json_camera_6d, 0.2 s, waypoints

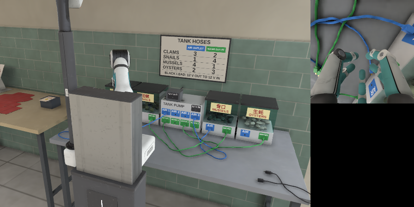R -258 80 1763, 1 92 40, 79 -25 56, 40, tips 0 -28 146, 27 -9 147, 16 22 147, -17 23 146, -26 -8 146. Base. Camera 751, 2 -94 -34
{"arm": {"position": [-0.258, 0.080, 1.763], "rotation": [-0.611, -0.309, 0.728, 0.791, -0.248, 0.559], "gripper": 0.040, "thumb": [0.000, -0.028, 0.146], "index": [0.027, -0.009, 0.147], "middle": [0.016, 0.022, 0.147], "ring": [-0.017, 0.023, 0.146], "little": [-0.026, -0.008, 0.146]}, "base": [0.000, 0.000, 0.000]}

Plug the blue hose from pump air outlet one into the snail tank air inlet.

{"arm": {"position": [-0.265, 0.085, 1.776], "rotation": [-0.582, -0.323, 0.746, 0.813, -0.238, 0.531], "gripper": 0.040, "thumb": [0.000, -0.028, 0.146], "index": [0.027, -0.009, 0.147], "middle": [0.016, 0.023, 0.147], "ring": [-0.016, 0.023, 0.147], "little": [-0.027, -0.008, 0.147]}, "base": [0.000, 0.000, 0.000]}
